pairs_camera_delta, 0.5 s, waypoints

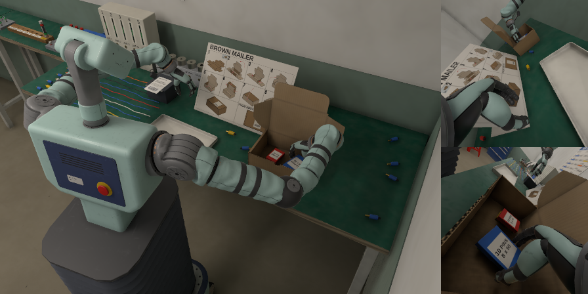R 295 51 1373, 5 72 70, -60 -53 59, 63, tips 13 1 104, 18 77 106, 4 77 105. L -150 -226 1553, 5 71 70, -98 -11 18, 34, tips 13 -16 105, 17 -63 105, 3 -62 105. Base. Camera 1037, -5 -72 -70

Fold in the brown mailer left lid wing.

R: position x=-14 y=-50 z=-62 grip=-1 thumb thumb_x=+0 thumb_y=+0 thumb_z=+0 index index_x=+0 index_y=+0 index_z=+0 middle middle_x=+0 middle_y=+0 middle_z=+0 | L: position x=+0 y=+0 z=+0 rotation rx=+0.0 ry=+0.1 rz=-0.1 grip=+1 thumb thumb_x=+0 thumb_y=+0 thumb_z=-1 index index_x=+0 index_y=+0 index_z=+0 middle middle_x=+0 middle_y=+0 middle_z=+0 | base forward=+0 left=+0 turn_left=+0.0
